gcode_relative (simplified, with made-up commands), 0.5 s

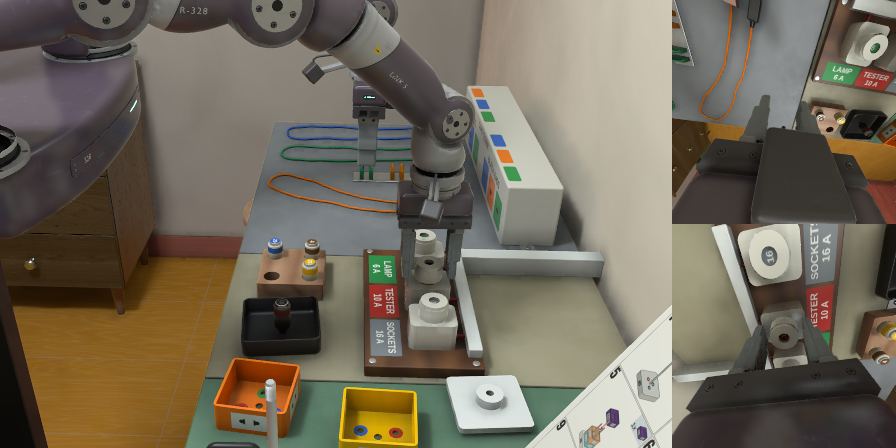R 551 35 78, 0 0 -100, -100 -5 0, 50. L 461 243 157, -1 -1 -100, 0 -100 1, 39. Base. Camera 453 -812 620, -3 87 -49, 100 4 1

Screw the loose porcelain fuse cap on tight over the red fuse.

T1 G91 G1 X-0.4 Y-0.1 Z0.1 A-0.3 B0.1 C60.0 S49.5
